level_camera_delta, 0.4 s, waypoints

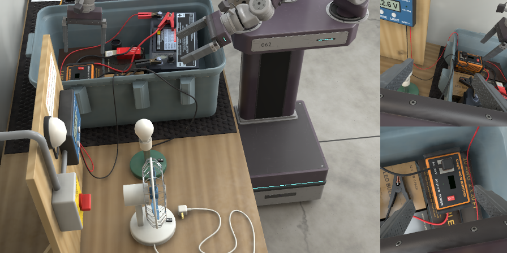R -381 1159 1475, -13 96 -25, -98 -16 -11, 110. L -39 1033 1317, -89 45 -11, -13 0 99, 110. Camera 2036, -1 72 69, 100 2 0

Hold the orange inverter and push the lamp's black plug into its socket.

R502497501500500499500 L500500500
